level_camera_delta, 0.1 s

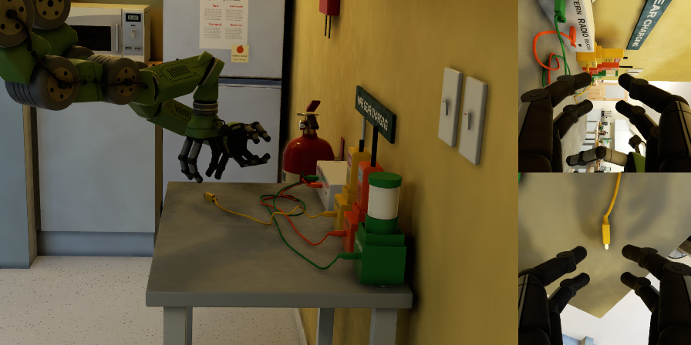R -116 491 1824, 0 100 0, -76 0 -65, 39, tips 18 -27 146, 18 28 146, -18 27 147, -18 -27 147. L 19 442 1915, 62 0 -78, 0 -100 0, 29, tips 18 22 146, 18 -22 146, -18 -22 146, -18 22 147. Base. Camera 552, 1 26 97, 100 -3 0

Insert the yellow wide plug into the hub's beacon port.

R500503499500499500494t500504500i500495500m500495500r500506500 L500500500500500500499t500500500i500500500m500500500r500501500 B500500500
